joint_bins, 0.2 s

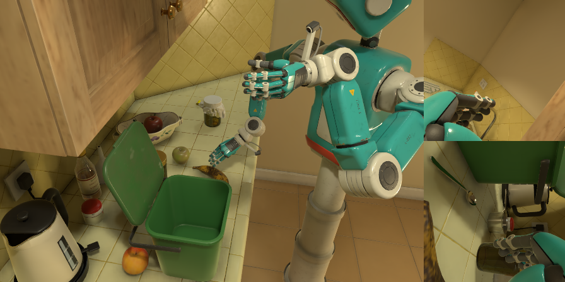R joints -28 65 -36 107 -47 -45 83, 199 -303 1007, 23 -45 -86, 96 23 14, 63, tips 10 -8 81, 14 70 82, 2 69 83, -8 70 81, -18 67 69. L joints 67 15 -33 124 3 -90 124, 391 32 1500, 72 -70 2, -69 -72 -5, 63, tips 10 8 81, 14 -69 82, 3 -70 83, -8 -70 80, -19 -69 68. Torso joints 629. Camera 720 407 1716, -46 -67 -58, -83 56 0

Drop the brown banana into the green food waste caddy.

133 123 125 118 129 134 122 255 128 128 128 128 128 128 128 128 128 128 128 128 128 128 128 128 128 128 128 128 128 128 255 128 128 128 128 128 128 128 128 128 128 128 128 128 128 128 128
